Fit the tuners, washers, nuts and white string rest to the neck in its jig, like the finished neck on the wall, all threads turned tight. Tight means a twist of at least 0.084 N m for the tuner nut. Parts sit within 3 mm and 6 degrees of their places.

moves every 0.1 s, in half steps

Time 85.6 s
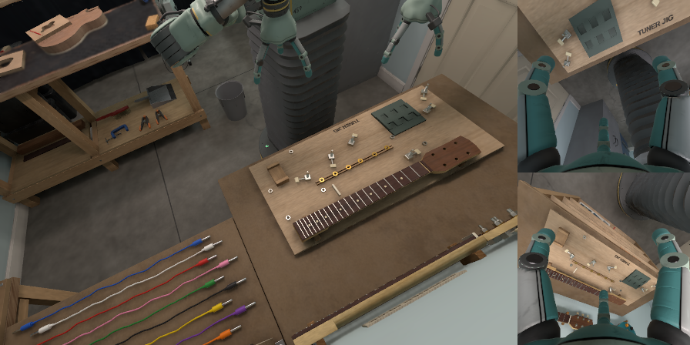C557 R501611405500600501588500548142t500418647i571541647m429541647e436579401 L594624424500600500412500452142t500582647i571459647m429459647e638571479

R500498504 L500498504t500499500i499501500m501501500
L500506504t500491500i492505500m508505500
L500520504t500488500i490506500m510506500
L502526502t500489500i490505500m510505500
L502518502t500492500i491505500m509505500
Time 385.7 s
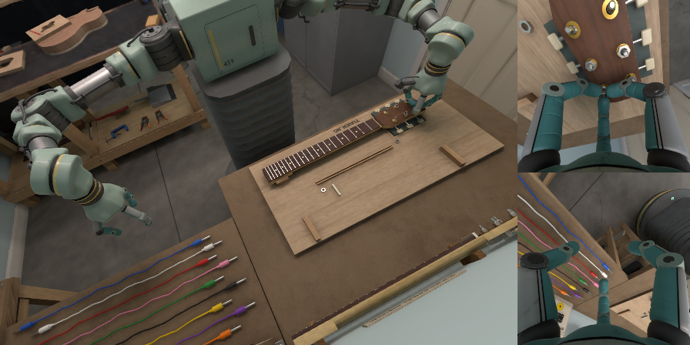C557 R389644312500600500571500570080t500452647i542524647m458524647e344593366 L611671405500600500450500586010t500513632i511494632m489493632e602615475

L500504502
L498504502
L500502502
L500502502
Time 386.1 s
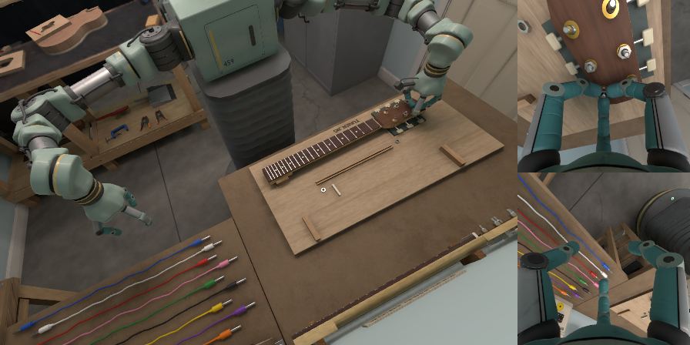C557 R389644312500600500571500570080t500452647i542524647m458524647e344593366 L611672405500600500450500586010t500512632i511494632m489493632e601616475

L500500502
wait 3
L498498502
L496500502
hold
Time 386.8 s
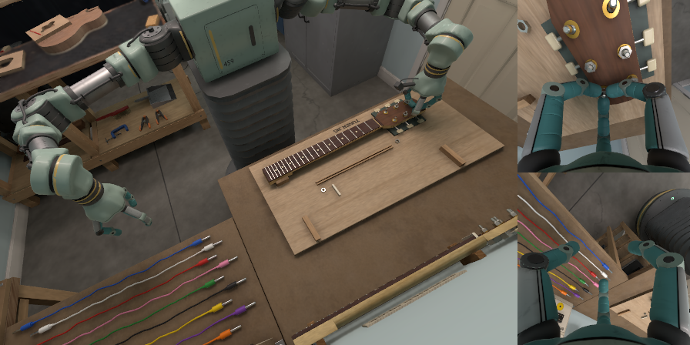C557 R389644312500600500571500570080t500452647i542524647m458524647e344593366 L611672405500600500450500586010t500512632i511494632m489493632e601616475

hold
L498498502i498500499m502502499
hold
hold
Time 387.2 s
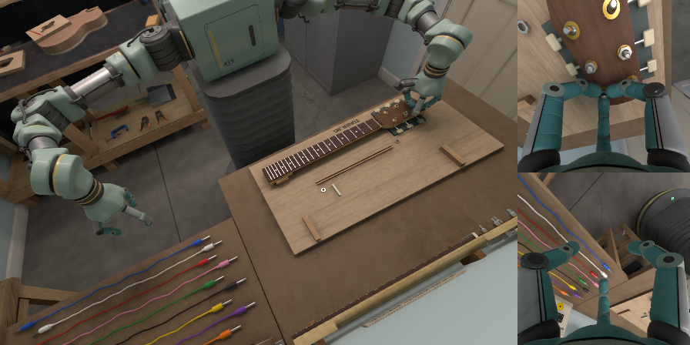C557 R389644312500600500571500570080t500452647i542524647m458524647e344593366 L611672405500600500450500586010t500512632i511494632m488493632e601616475

L498494502t500499500i499501500m501501500
L498492502t500501500i500501500m501500500
Li501500500m500499500
L500494502
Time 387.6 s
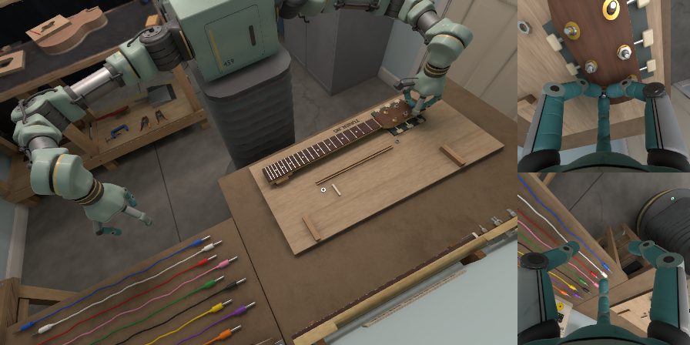C557 R389644312500600500571500570080t500452647i542524647m458524647e344593366 L610672405500600500450500586010t500513632i511494632m488493633e601616475

L500498502
L500500502t500497501i497501501m500501500
L500502502t500496501i496502501
Lt500496501
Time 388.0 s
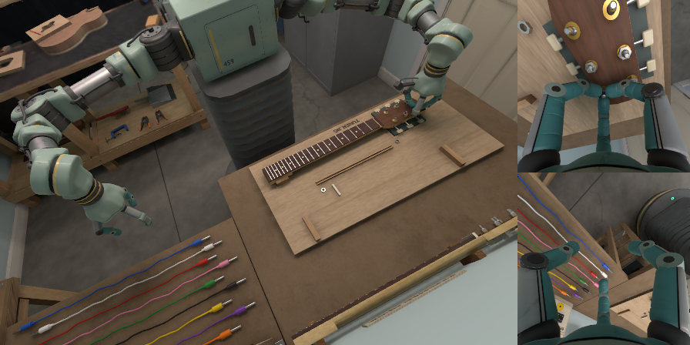C557 R389644312500600500571500570080t500452647i542524647m458524647e344593366 L610672405500600500450500586009t500511633i510494633m488493633e601616475

L500500502t500499499i498501499m502501499
Lt500497497i496503496m506503496
hold
L500500502500508500500
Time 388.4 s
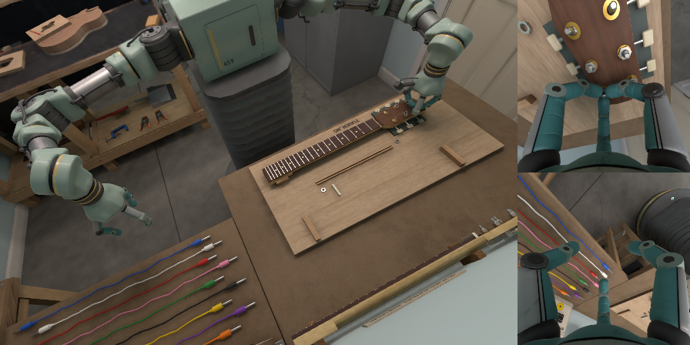C557 R389644312500600500571500570080t500452647i542524647m458524647e344593366 L610672405500600500450500586008t500511632i510495632m488493632e601616475

L500500502500548500500i496502497m505502497
L500500502500596502500
L500500502500632502500
L500500502498644502500
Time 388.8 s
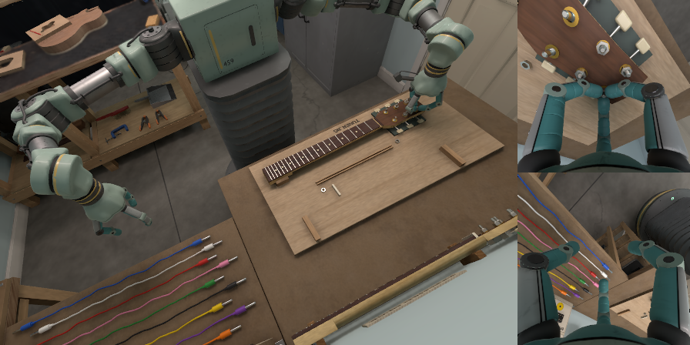C557 R389644312500600500571500570080t500452647i542524647m458524647e344593366 L611672405499600500501500600008t500511632i509495632m488494632e602614475

L500500502498648502500
L500502502498648502500
L500500500498648502500i495503497m506503497
L500500500496648502500t500496497i494503496m506503496
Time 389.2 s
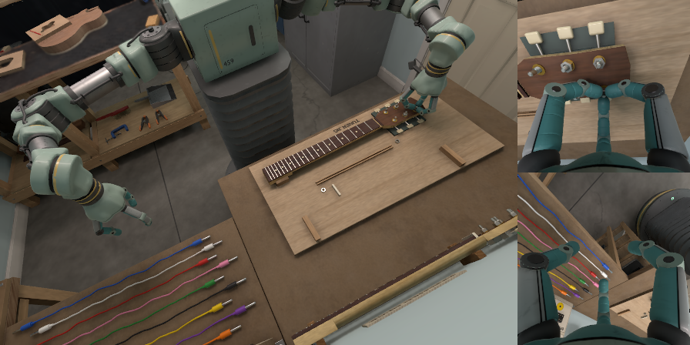C557 R389644312500600500571500570080t500452647i542524647m458524647e344593366 L611672405498600500577501564008t500511632i510495632m489494632e602611475

L498500500496650502500t500495497i494504495m507504496
L498502500496650502500
L498500500496648502500t500494496i492504494m508504495
L498502500496648502500
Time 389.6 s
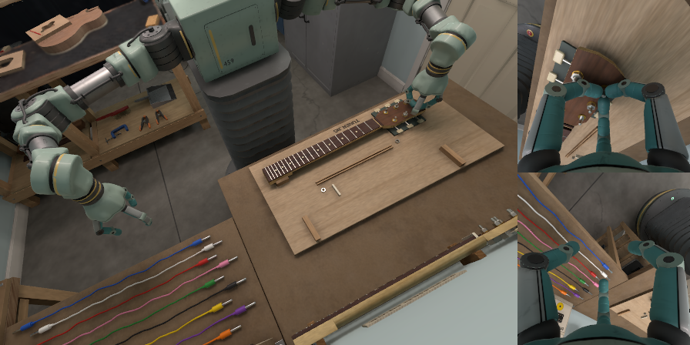C557 R389644312500600500571500570080t500452647i542524647m458524647e344593366 L611672405497600500598503482008t500511632i510495632m489494632e603609475

L498500500494648502500
L496500500494648502500
L496500502494648502500
L496502502494648502500
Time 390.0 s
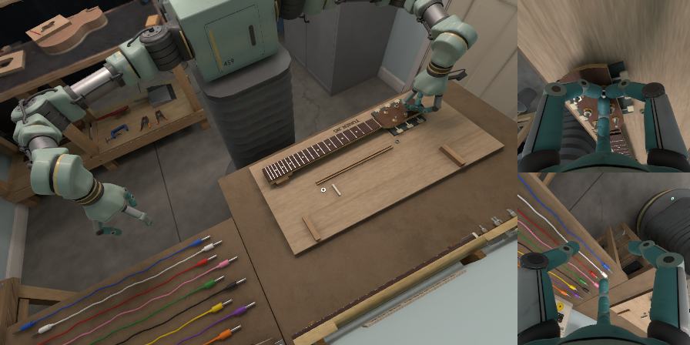C557 R389644312500600500571500570080t500452647i542524647m458524647e344593366 L611672405496600500549502413008t500511632i510495632m489494632e603607474

L496502502494650502500
L496500502494650502500
L496500502494648502500
L496500502492648502500
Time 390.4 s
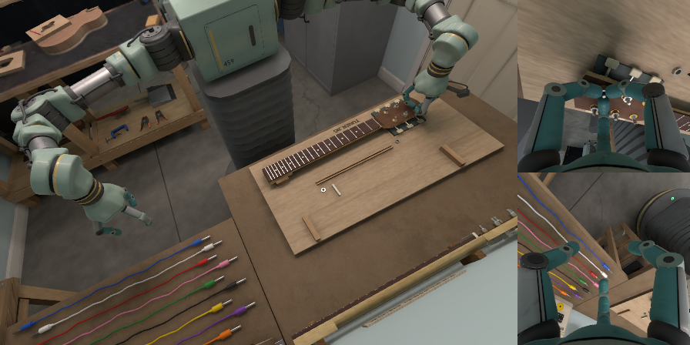C557 R389644312500600500571500570080t500452647i542524647m458524647e344593366 L611672404495600500465499406008t500511632i510495632m489494632e603605474

L496502504492648502500
L496502504492648502500
L496502504492648500500
L498502504492648502500
